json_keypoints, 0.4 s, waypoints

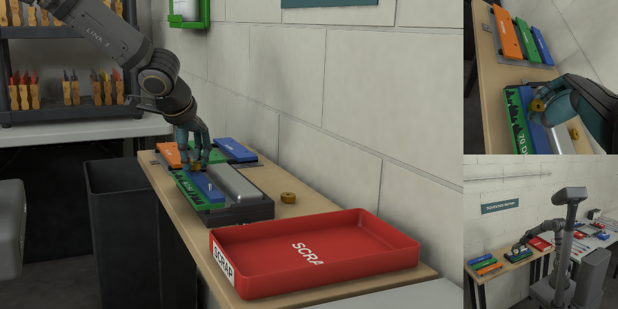R 495 44 63, -1 -1 -100, 81 58 -1, 20, tips 13 23 104, 20 56 105, 5 56 105. Base. Camera 245 -834 342, 34 90 -27, 94 -35 0
{"arm": {"points": [496.1, 45.5, 183.3, 478.7, 32.8, 63.6, 511.1, 56.1, 63.0], "thumb": [13.3, 23.5, 104.3], "index": [19.8, 55.8, 105.1], "middle": [5.3, 56.1, 104.7]}, "base": [0.0, 0.0, 0.000]}

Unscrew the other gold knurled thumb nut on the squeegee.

{"arm": {"points": [495.8, 43.8, 184.4, 495.8, 31.5, 64.4, 495.1, 56.4, 64.4], "thumb": [15.2, 44.6, 97.4], "index": [18.8, 46.5, 102.0], "middle": [5.3, 47.8, 101.6]}, "base": [-0.1, 0.1, 0.000]}
